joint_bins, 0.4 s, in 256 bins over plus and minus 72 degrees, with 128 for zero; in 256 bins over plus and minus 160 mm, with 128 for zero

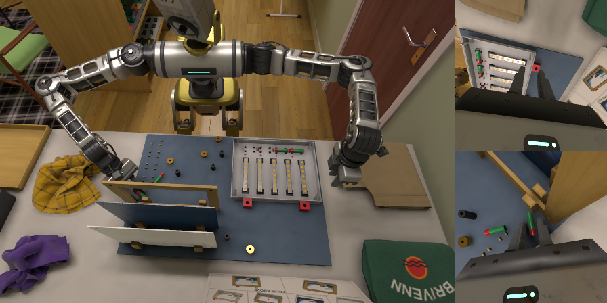R joints 67 72 -81 115 -92 47 -16, 440 -221 841, 33 47 -82, 82 -57 0, 24. L joints 115 65 -105 82 -80 99 -76, 460 419 993, 0 0 -100, 100 -6 0, 26. Torso joints 345. Base. Camera 807 95 1726, -52 0 -86, 0 100 0

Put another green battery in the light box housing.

126 125 127 126 125 126 129 57 128 128 128 128 128 128 128 59 128 128 128 128
